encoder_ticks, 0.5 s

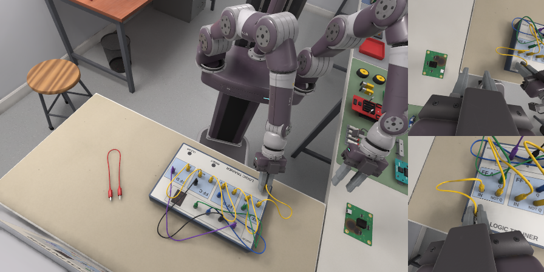R joints -41 39 17 97 -107 18 132, 499 99 72, 58 10 -81, 18 -98 1, 11. L joints 21 16 9 110 31 27 -59, 486 300 202, 41 -9 -91, -20 -98 1, 35. Torso joints 725. Base. Camera 844 -139 806, -56 -1 -83, -20 97 12
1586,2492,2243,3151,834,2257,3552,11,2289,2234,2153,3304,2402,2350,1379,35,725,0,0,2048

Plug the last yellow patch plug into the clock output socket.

1586,2491,2247,3150,831,2258,3556,24,2288,2232,2153,3306,2403,2349,1378,35,726,0,0,2048
